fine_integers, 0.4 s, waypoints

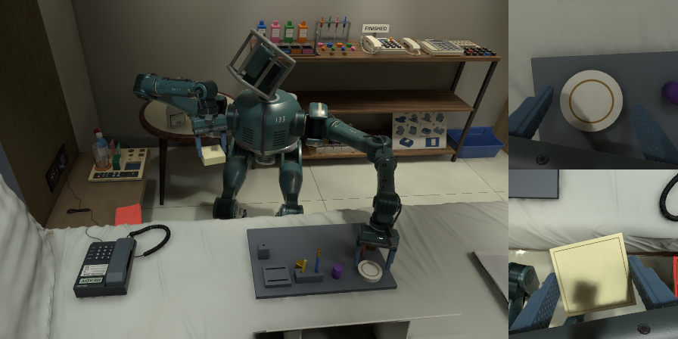R 389 -160 835, 24 12 -96, 46 -89 1, 74. L 640 388 639, 25 -2 -97, -5 -100 0, 85. Base. Camera 1454 69 1547, -81 -6 -59, -10 99 4
38877,-16023,83477,-29697,-7210,-4072,7378,64049,38830,63915,31038,-833,4025,8549,0,0,0

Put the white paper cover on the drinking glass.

38868,-16022,83509,-29697,-7210,-4076,7173,63979,38804,61492,31150,-649,3993,8549,1,1,0
